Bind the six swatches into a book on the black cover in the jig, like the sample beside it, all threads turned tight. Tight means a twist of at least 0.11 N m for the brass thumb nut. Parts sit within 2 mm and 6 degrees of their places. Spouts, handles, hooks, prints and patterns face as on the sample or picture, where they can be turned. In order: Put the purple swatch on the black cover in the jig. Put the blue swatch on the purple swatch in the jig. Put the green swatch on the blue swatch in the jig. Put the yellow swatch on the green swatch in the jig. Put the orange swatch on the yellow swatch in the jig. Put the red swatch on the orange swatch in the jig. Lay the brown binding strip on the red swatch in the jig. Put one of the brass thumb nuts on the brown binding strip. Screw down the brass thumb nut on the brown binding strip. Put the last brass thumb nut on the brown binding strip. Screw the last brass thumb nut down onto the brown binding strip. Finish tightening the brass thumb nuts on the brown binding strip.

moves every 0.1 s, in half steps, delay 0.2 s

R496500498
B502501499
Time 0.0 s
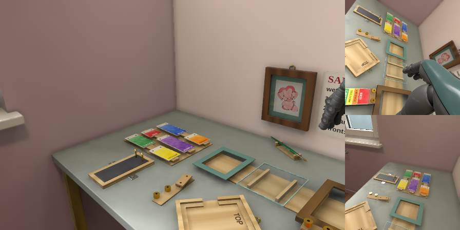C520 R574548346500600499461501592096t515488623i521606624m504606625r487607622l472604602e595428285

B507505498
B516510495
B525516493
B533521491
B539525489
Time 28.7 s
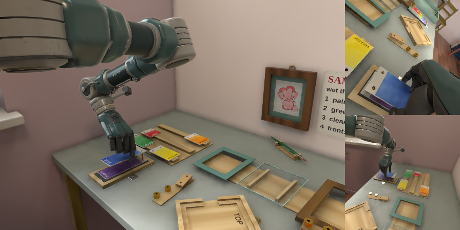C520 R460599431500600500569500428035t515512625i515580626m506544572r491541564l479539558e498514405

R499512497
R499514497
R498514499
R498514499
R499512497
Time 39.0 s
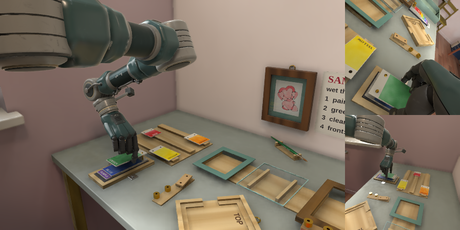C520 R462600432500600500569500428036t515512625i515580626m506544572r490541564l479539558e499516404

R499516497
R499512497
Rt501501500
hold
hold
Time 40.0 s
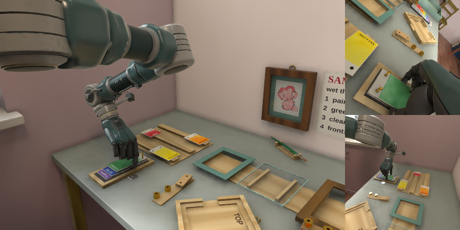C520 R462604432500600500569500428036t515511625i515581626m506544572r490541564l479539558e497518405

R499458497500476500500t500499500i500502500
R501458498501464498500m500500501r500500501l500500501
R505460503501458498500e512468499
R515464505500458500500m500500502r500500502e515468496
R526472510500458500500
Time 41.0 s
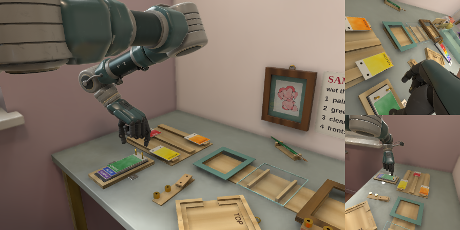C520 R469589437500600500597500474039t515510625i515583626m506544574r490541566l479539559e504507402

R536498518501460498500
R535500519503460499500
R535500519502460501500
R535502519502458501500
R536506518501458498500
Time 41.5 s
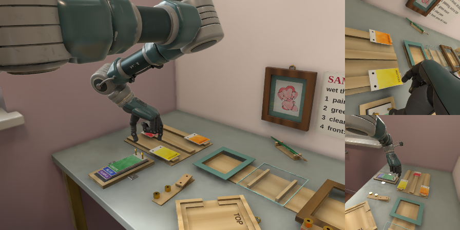C520 R479589442500600500599500510039t515510625i515584626m506544574r490541566l479539559e512504396

R533512518503458499500
R530518517503460499500
R527524513502460501500e520496477
R522530511500460500500e517500479
R516534508503458499500
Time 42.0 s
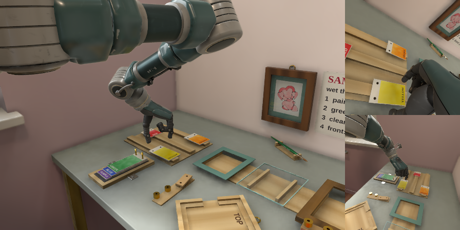C520 R487592447500600500589500545039t515510625i515584626m506544574r490541566l479539559e519503389

R508536502503458499500
R503528499502468501500
R499512497500484500500
R498502499
R498498499
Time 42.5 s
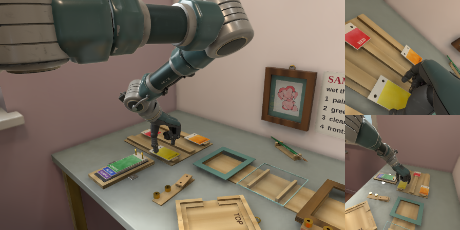C520 R490601448500600500570500571039t515510625i515584626m506544574r490541566l479539559e523504384

hold
hold
hold
R495508496
R494518495
R495522496
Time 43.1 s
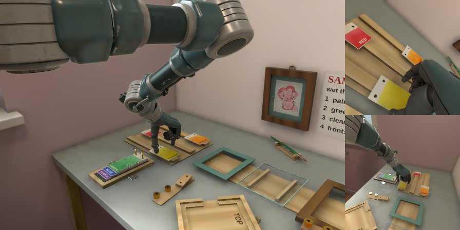C520 R490601448500600500570500572039t515510625i515584626m506544574r490541566l479539559e523504384

R496518498
R498514499
R499510497
hold
hold
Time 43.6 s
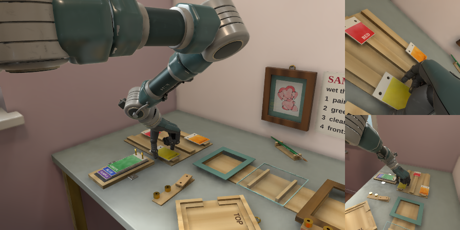C520 R490606448500600500570500572039t515510625i515584626m506544574r490541566l479539559e521506386

Rt500501500i500499500
Rt500503500i500496500
hold
Rt500503500i500496500
Rt500499500i500499500
Rt500500499i500499500m500500499r500500499
Rt500501500i500498500m500500498l500500499
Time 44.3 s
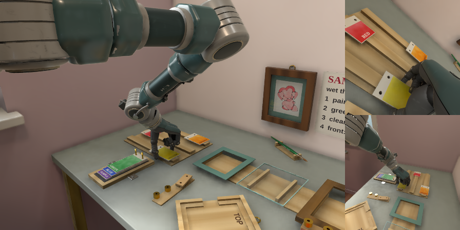C520 R490606448500600500570500572036t515511625i515581626m506544574r490541566l479539559e521507386

Rr500500498
Ri500497499
hold
Rt501502500
Ri501499500
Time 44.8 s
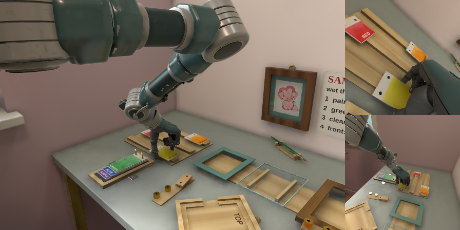C520 R490606448500600500570500572036t515511625i515579626m506544572r490541564l478539558e521507386

R499492497500510500500
R499478497500526500500t500502499
R496466498500536500500
R493460496500540500500
R490460493500542500500
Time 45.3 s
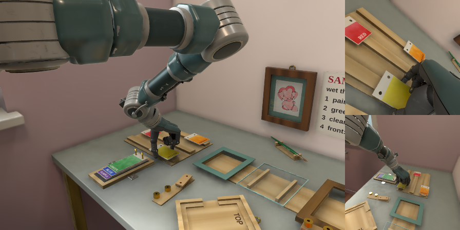C520 R490604448500600500575500566036t515511625i515579625m506544572r490541564l478539558e521506386

R488458492500542500500
R483462489498542499500e480490523
R478466487498540499500e480488523
R472472484498540499500
R467476482500542500500
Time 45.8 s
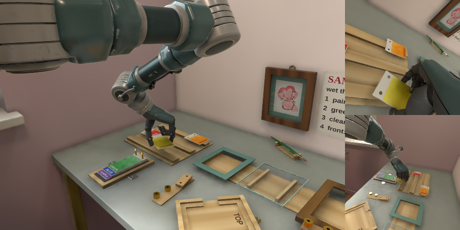C520 R488594447500600500594500535036t515511624i515579625m506544572r490541564l478539558e518504390

R463482480500542500500
R464488478498542499500
R464494478497540501500
R461496479499540502500
R461498479500540500500
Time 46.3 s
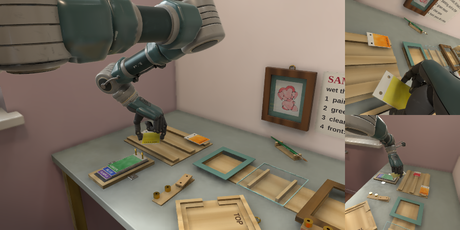C520 R480589443500600501600500499036t515511624i515579625m506544572r490541564l478539558e511504397

R462500477498542499500
R462504477498542499500
R461508479500542500500
R463514480500540500500
R467518482499540502500
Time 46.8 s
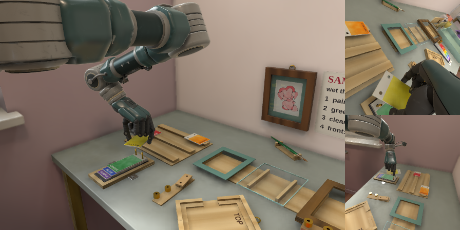C520 R471589438500600500593500463036t515511624i515579625m506544572r490541564l478539558e505508402

R474524485499540502500
R483528489500542500500
R490526493500534500500
hold
hold
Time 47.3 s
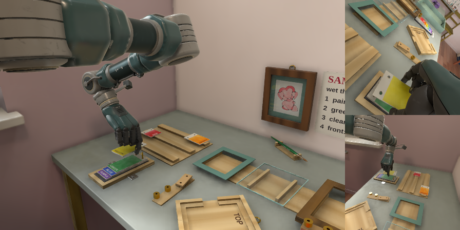C520 R464595434500600500574500433036t515511624i515579625m506544572r490541564l478539558e500513404

R499498497
hold
R499500497
R499504497
R500510496
R500510496
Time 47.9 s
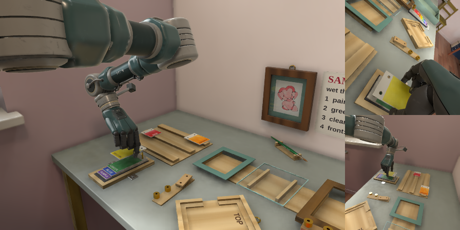C520 R463597434500600500569500427036t515511624i515579625m506544572r490541564l478539558e500514404

R500508496
R499506497
R499508497
R499510497
R497514496e490502506
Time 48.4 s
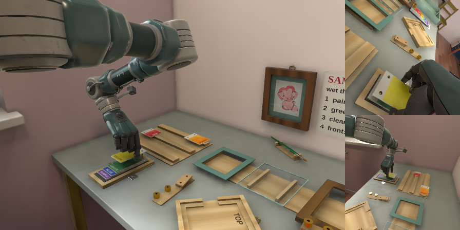C520 R464599433500600500569500428036t515511624i515579625m506544572r490541564l478539558e499515404

R496516498
R498516499
R499510497
hold
hold
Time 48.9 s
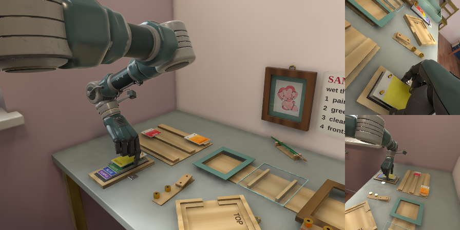C520 R463603434500600500569500428036t515511624i515579625m506544572r490541564l478539558e498516405

hold
Rt500501500i500499500
Rt500499500i500501500
Rt500498500i500502500
Rt500498500i500502500
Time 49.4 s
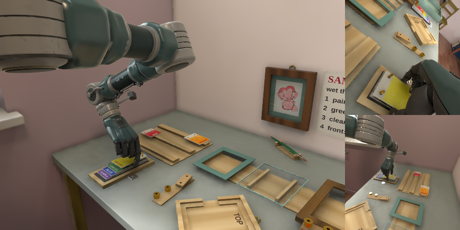C520 R463603433500600500569500428036t515511624i515579625m506544572r490541564l478539558e498516405

Rt500498500i500502500
Rt500500501i500502500m500500501r500500501l500500501
Rt500501500i500502500
R498496499t500501500
R498482499m500500501r500500501
R501464498500498500500
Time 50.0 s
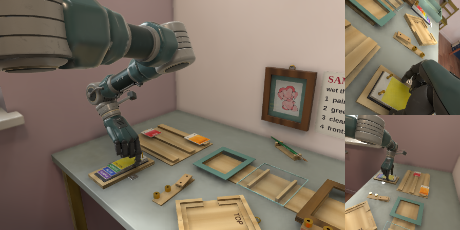C520 R464603433500600500569500428039t515509624i515583625m506544573r490541565l478539559e498516405

R506446501500484500500
R513438506500470500500
R528446520500462500500
R545464531500460500500
R559482540501460498500
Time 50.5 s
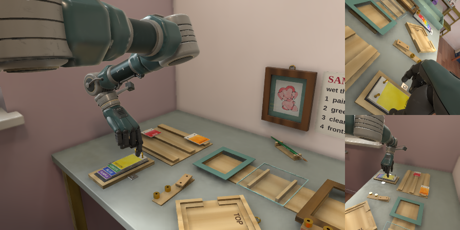C520 R465594434500600500576501435039t515510624i515583625m506544574r490541566l478539559e501512404

R560492541501460498500
R560496541501460498500
R559498542502460501500
R559498542503462499500
R560498541503462499500
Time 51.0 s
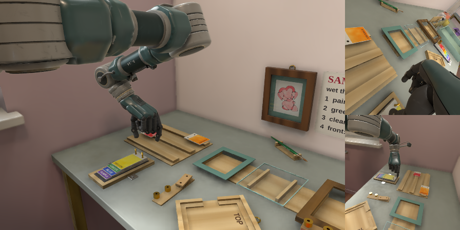C520 R479589444500600499594500465039t515510624i515583625m506544574r490541566l478539559e507507400

R560498541503460499500
R560498541503460499500
R560498541503460499500
R559498542502460501500e520492483
R559498542500460500500e517488484
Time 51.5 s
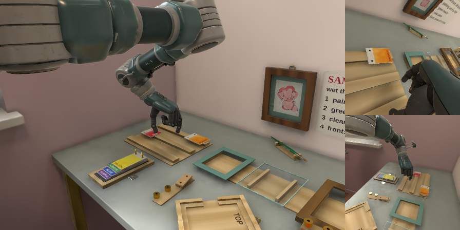C520 R494589455500600500600500499039t515510624i515583625m506544574r490541566l478539559e513504395

R559498542503460499500e518494482
R560502541503462499500
R559512538503462499500
R552526534503460499500
R541540529503460499500
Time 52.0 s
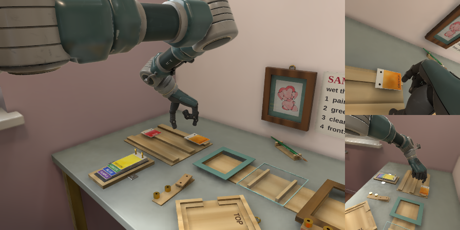C520 R510589466500600500594500533039t515510624i515583625m506544574r490541566l478539559e518503390

R526546519503460499500
R512544508503464499500
R503528499502476501500
hold
hold
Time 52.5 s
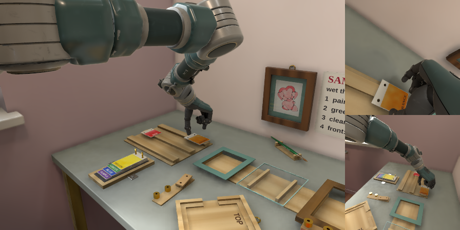C520 R520599473500600500577500563039t515510624i515583625m506544574r490541566l478539559e520506388

hold
hold
R497508496
R496518494
R496522494
